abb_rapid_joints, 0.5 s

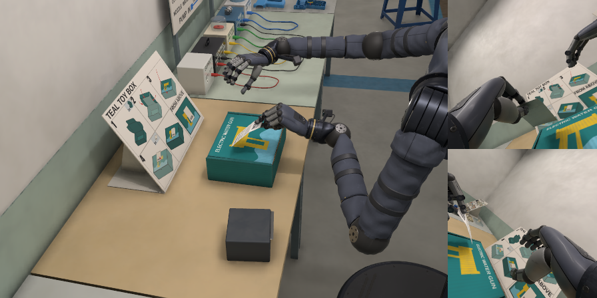R joints 60 29 -58 61 -37 46 95, 680 -51 201, 25 70 -67, 22 63 74, 56, tips 15 11 124, 21 82 125, 4 82 125, -13 83 121, -28 85 109. L joints 11 14 -51 115 -79 -71 75, 528 100 188, 87 27 -41, -38 -15 -91, 0, tips 15 -41 124, 17 -51 125, 6 -45 63, -10 -42 56, -22 -42 51. Torso joints 702. Base. Camera 0 1152 966, 43 -68 -59, -87 -49 -6
T_ROB_R: MoveAbsJ [59.8,29.1,-58.1,61.0,-37.3,46.2,95.0], vmax, fine, tool0;
T_ROB_R: g_MoveTo 55.8;
T_ROB_R: Set_thumb [15.2,11.4,124.2];
T_ROB_R: Set_index [21.2,81.8,125.0];
T_ROB_R: Set_middle [3.7,82.5,124.9];
T_ROB_R: Set_ring [-12.6,82.8,121.2];
T_ROB_R: Set_little [-27.6,84.7,109.3];
T_ROB_L: MoveAbsJ [10.8,14.2,-50.7,114.7,-78.8,-71.4,75.0], vmax, fine, tool0;
T_ROB_L: g_MoveTo 0.0;
T_ROB_L: Set_thumb [14.9,-40.9,123.6];
T_ROB_L: Set_index [16.6,-51.3,125.3];
T_ROB_L: Set_middle [6.1,-44.6,62.9];
T_ROB_L: Set_ring [-10.4,-42.2,56.1];
T_ROB_L: Set_little [-22.1,-41.7,51.0];
Set_torso [701.6];
Set_base [0.0,0.0,0.0];

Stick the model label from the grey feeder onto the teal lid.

T_ROB_R: MoveAbsJ [59.8,29.1,-58.1,61.1,-37.3,46.1,95.0], vmax, fine, tool0;
T_ROB_R: g_MoveTo 55.6;
T_ROB_R: Set_thumb [15.2,11.5,124.2];
T_ROB_R: Set_index [21.2,82.0,125.1];
T_ROB_R: Set_middle [3.7,82.6,124.9];
T_ROB_R: Set_ring [-12.6,82.7,121.2];
T_ROB_R: Set_little [-27.6,83.8,109.2];
T_ROB_L: MoveAbsJ [19.2,2.9,-52.5,99.5,-79.5,-69.3,76.9], vmax, fine, tool0;
T_ROB_L: Set_thumb [16.1,-49.9,120.5];
T_ROB_L: Set_index [18.2,-41.1,121.3];
T_ROB_L: Set_middle [6.1,-44.6,62.8];
T_ROB_L: Set_ring [-10.6,-42.4,55.9];
T_ROB_L: Set_little [-21.5,-41.9,51.5];
Set_base [0.1,0.0,0.0];
